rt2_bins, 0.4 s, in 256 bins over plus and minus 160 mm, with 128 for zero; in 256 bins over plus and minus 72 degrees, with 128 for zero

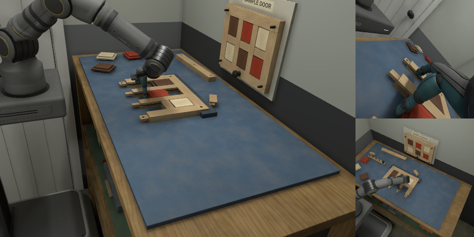R 435 -125 37, -1 23 -97, 0 97 23, 81, tips 13 -10 104, 17 88 105, 4 88 106. Base. Camera 143 -1070 482, 37 79 -49, 92 -39 6

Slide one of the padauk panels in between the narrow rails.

0 155 127 128 128 128 128 0 128 128 128 128 128 128 128 128 128 128 128 128
